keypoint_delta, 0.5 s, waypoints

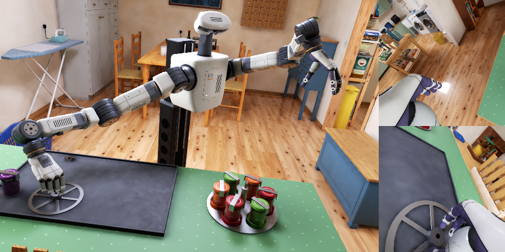R -406 647 788, 0 100 0, 82 0 -58, 22, tips 15 21 124, 15 72 125, 6 44 74, -10 40 66, -21 39 60. L 522 270 1040, 0 100 0, -75 0 66, 96, tips 15 12 123, 21 -106 124, 4 -106 125, -13 -107 122, -28 -104 102. Base. Camera 684, 4 42 91, 100 -9 0

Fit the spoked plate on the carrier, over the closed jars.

R501510500516500487481500512t502524493i502475493m500500497r500500497l501500497 L500500500 B500500500
